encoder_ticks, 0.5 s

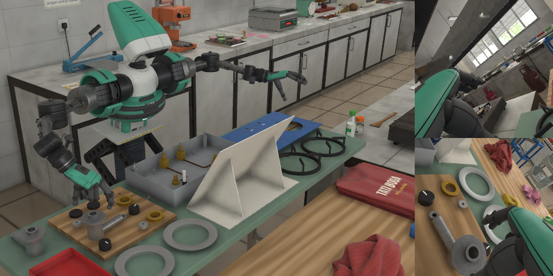R joints 112 73 -97 44 123 -79 -65, 528 -605 134, 0 0 -100, 83 56 0, 92, tips 15 -7 124, 24 100 126, 6 100 125, -10 40 66, -22 39 59. L joints 119 101 -105 122 12 -49 78, 556 495 223, 64 30 -71, -64 -30 -71, 96, tips 15 12 123, 21 -106 124, 4 -106 125, -13 -107 122, -28 -104 102. Torso joints 189. Base. Camera 1584 -1305 872, -60 70 -40, 76 65 0
3327,2874,944,2545,3447,1154,1306,92,15,-7,124,24,100,126,6,100,125,-10,40,66,-22,39,59,3398,3192,854,3438,2187,1495,2940,96,15,12,123,21,-106,124,4,-106,125,-13,-107,122,-28,-104,102,189,0,0,2048

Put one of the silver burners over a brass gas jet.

3305,2854,949,2502,3455,1149,1275,92,15,-7,124,24,100,126,6,100,125,-10,40,67,-21,39,60,3397,3191,853,3438,2187,1495,2940,96,15,12,123,21,-106,124,4,-106,125,-13,-107,122,-28,-104,102,189,0,0,2048
